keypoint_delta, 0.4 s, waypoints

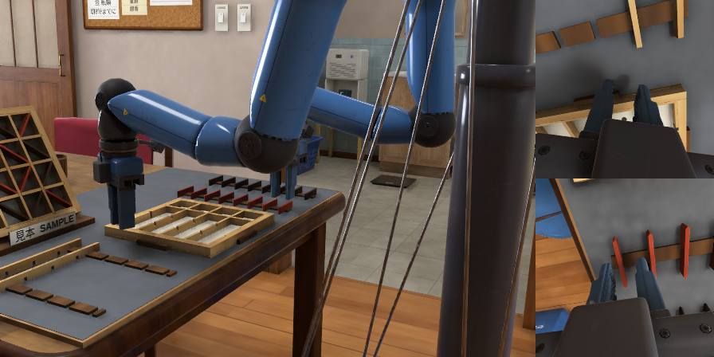R 40 346 1335, 0 100 0, -88 0 48, 26. L -265 336 1077, 0 100 0, -62 0 79, 26. Base. Camera 1120, 0 23 97, 100 -1 0

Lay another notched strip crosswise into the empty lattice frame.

R500500500 L437511438486500483510500512 B500500500
